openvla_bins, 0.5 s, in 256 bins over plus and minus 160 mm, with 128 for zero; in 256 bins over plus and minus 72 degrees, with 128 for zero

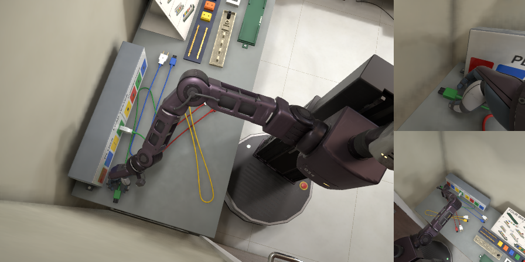R -271 201 1043, -16 77 61, -98 -19 -1, 19, tips 12 17 104, 12 61 105, 5 37 62, -8 34 55, -18 33 50. Base. Camera 1915, 6 -27 -96

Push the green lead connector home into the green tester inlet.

127 133 132 128 128 128 60 128 128 128 128 128 128 128 128 128 128 128 128 128 128 128 128 128 128
